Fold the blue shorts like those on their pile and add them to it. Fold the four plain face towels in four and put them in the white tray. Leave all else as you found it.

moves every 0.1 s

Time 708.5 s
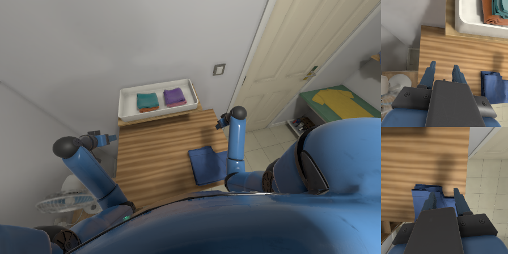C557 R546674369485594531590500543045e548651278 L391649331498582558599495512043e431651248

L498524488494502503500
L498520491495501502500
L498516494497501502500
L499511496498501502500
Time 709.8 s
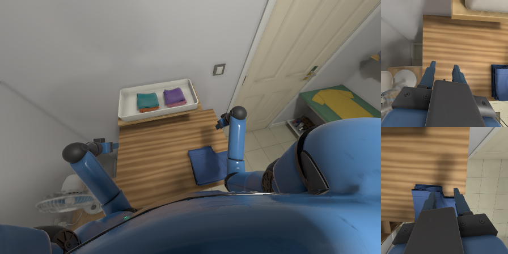C557 R546674369485594531590500543045e548651278 L390660326495586551600500509043e435652243

done
